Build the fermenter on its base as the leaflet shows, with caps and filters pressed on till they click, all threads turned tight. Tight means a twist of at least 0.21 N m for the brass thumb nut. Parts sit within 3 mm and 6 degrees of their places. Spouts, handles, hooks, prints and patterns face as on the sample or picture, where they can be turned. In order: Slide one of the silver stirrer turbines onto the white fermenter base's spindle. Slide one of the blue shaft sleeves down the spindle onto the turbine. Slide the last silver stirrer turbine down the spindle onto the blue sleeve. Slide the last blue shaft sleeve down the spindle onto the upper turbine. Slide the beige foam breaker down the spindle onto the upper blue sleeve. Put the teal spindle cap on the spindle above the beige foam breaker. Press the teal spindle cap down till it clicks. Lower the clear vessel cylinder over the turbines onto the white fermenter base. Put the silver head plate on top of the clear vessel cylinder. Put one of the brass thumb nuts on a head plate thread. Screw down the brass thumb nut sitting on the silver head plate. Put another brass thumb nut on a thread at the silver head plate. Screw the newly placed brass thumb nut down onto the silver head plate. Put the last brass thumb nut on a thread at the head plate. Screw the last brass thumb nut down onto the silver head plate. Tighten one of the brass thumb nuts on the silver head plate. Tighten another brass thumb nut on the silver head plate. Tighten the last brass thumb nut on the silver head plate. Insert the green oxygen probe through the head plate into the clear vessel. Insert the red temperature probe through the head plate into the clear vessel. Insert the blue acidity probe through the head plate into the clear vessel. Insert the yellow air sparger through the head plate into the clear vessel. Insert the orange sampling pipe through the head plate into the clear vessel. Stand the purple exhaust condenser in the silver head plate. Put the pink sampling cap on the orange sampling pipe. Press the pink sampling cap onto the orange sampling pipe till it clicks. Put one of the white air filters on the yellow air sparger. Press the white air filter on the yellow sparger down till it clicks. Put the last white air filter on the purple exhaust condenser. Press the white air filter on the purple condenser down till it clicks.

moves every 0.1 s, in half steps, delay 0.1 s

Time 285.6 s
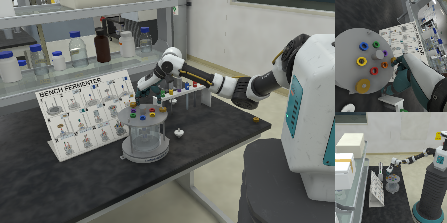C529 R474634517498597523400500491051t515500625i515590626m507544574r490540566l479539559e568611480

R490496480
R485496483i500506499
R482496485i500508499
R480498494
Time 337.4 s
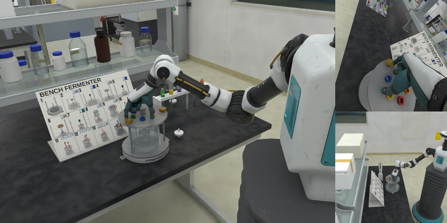C529 R469636488500600500400500491053t515500624i513592625m506544574r490540566l478540559e564618471

R520498490
R515498486i501506500
R511498484i500511499
R510498482i499511499
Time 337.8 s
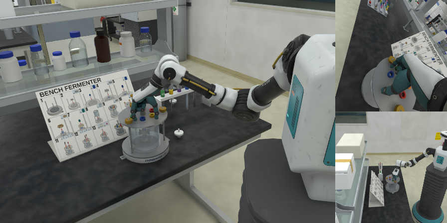C529 R473636486500600500400500491049t515500624i516585626m506544574r490540566l478540559e568619472

R506498480
R503496477i500506499
R496496474i500506499
R491498477
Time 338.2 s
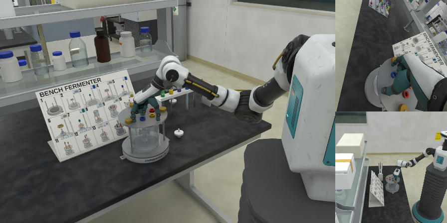C529 R474636483500600500400500491052t515500624i515590626m506544574r490540566l478540559e568620471

R486498481i500506499
R482498485i501507499
R479496489i501509499
R479496496i501511499
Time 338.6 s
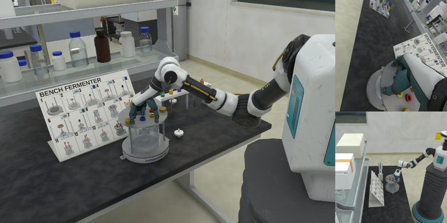C529 R472636480500600500400500491051t515500624i515588626m506544574r490540566l478540559e564622467

R483492499i500508499
R490482499i499506499
R495470496i498505499
R500464493i499498500
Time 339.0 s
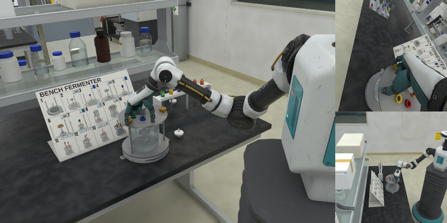C529 R469634479500600500400500491056t515500624i516599625m506544574r490540566l478540559e560622466

R501462490i500495501
R501464490i500495501
R499470491
Ri500498500
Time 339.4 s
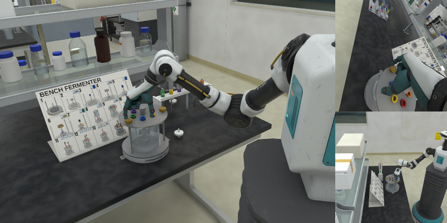C529 R469628478500600500400500491054t515500624i515595625m506544574r490540566l478540559e558621466

hold
hold
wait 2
Rt500499500i501502500m500500504
Rt500495500i503507500m499503522
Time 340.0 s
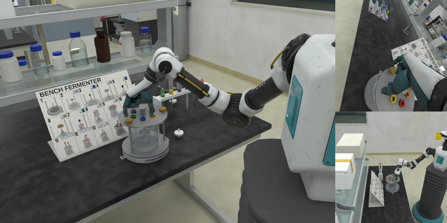C529 R468627478500600500400500491053t515500624i515593625m506544574r490540566l478540559e558620466

Rt500491500i506510500m499525543
Rt500490499i507509499m500549544
Rt500493499i505506499m501557528
Rm501537508
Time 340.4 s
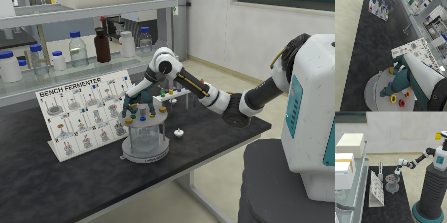C529 R468627478500600500400500491085t515490624i522604625m505577622r490540566l478540559e558620466

Rm501519500
hold
hold
hold
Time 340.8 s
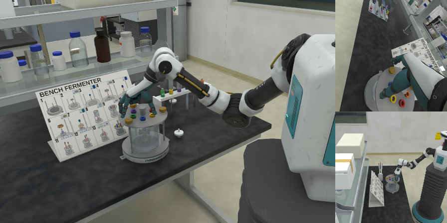C529 R468627478500600500400500491096t515488623i523605624m506606625r490540566l478540559e558620466

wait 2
R497486499500494500500t500506501i500496501m500496500
R491476501502486499500t500517501i500488501m500488500
R486474504502480499500i500488500m500488500
R482484504500476500500t500513500m500488500
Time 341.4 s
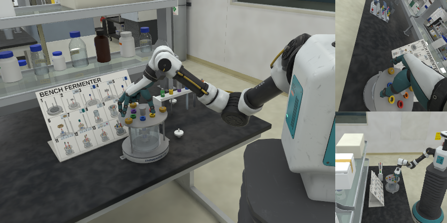C529 R467624479501600500401501485083t515499624i523596627m506598625r490540566l478540559e554618467

R480490505500470500500t500514500i501492499m500488500
R479496508500466500500t500515500i501488500m500488500
R477502509500464500500t500509500i500487500m500488500
R478506506500466500500t500504500i500488500m500488500
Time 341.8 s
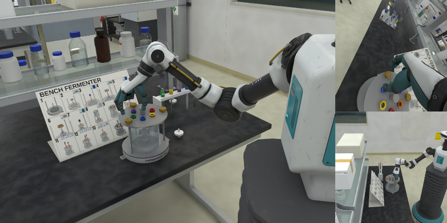C529 R464623480501600500406501467056t515514624i524586625m506585625r490540566l478540559e550614468

R480510505501470502500t500502500i500495500m500495500
R484514505501474502500i500495500m500495500
R490520503499480503500t500503500i500497500m500497500
R494522501498486501500t500501500i500499500m500499500
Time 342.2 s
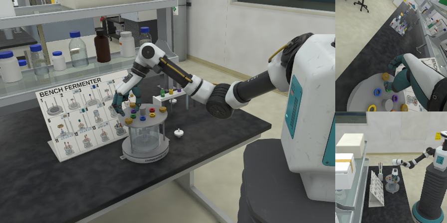C529 R459626482500600500416501446040t515519624i524574625m506575625r490540566l478540559e543610467

R497514499500492500500t500507499i500497500m500497499r500500499l501500499
Rt500502500i500499500m500499500r500500501l501500500
Rt500508498i499495499m500495499r500500498l500500499
R503496498t500498500i500501500m500500501r500500501l500499501
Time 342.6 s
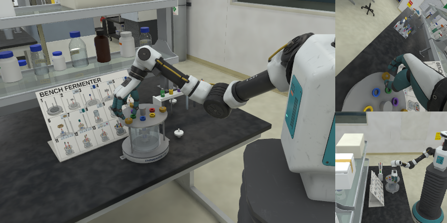C529 R458629483500600500419500442033t515523624i524572625m506572625r490540566l479540559e542610466

Ri500501500
Rr500500501
R501498497m500501500
R501506497
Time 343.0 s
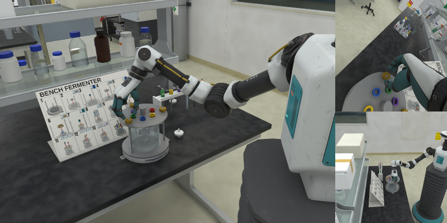C529 R458629483500600500418500442035t515522624i524572625m506572626r490540566l479539560e542610466

R501514497
R503518498
R503518498
R502518496
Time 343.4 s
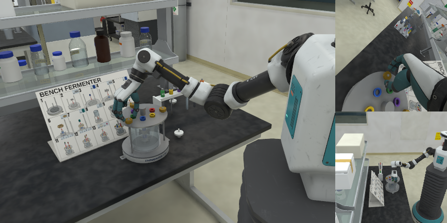C529 R458633483500600500418500442035t515522624i524572625m506572625r490540566l479539560e543611466

R501516497
R501508497
hold
hold
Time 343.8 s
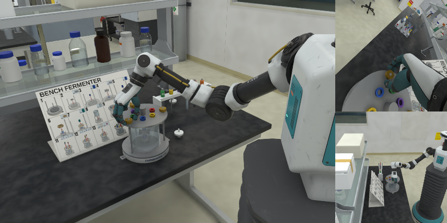C529 R458636483500600500418500442035t515522624i524572625m506572625r490540566l479539560e543612465

hold
Rt500504501i500496501m500495500
hold
Rt500504500i500495500m500495500
Rt500505500i500493500m500495500
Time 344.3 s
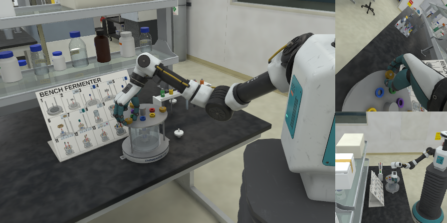C529 R458636483500600500418500442028t515525625i524568626m506568625r490540566l479539560e543612465

Rt500505500i500493500m500495500
Ri500494500m500500499
Rt500506498i499496498m500496498
Rt501517494i499492496m499491496r500500497l500501498
Rt502522493i498490496m499489496l501500497
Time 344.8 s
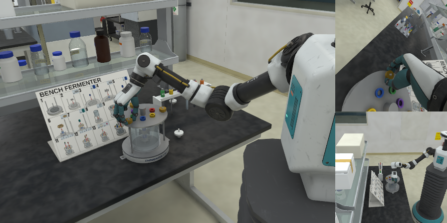C529 R458636483500600500418500442022t515528625i524564626m506566625r490540566l479539560e543612465

Rt501520494r500500497l501500497
R503496498501508502500i498490497m500489496r500500497l501501497
R502496499501522502500r500500497l501500497
R502496499500532500500r500500497l500500498
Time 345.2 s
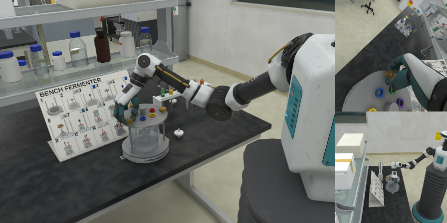C529 R458636482500600500416500445020t515529624i524563625m506565625r490540562l479540556e545614465

R502496499500538500500t502521493i499489497r500500497l500500498
R502496499500538500500t504524492i498488497m499487495l500500498
R500496500500540500500t506526490i498487496m499485494r500501497l500501498
R501496502502540499500t508528489m499483493
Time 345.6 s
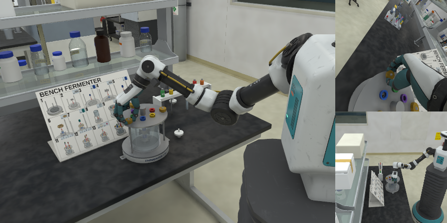C529 R458636482500600500406500467019t511530624i524562625m507567625r490540559l479540553e548617463

R501496502502540499500t510528489l500501499
R502496503502534499500t512528489r500501499l500501499
R502496503503526501500
R502496503503520501500t514528489m498482492r499501499l500501499
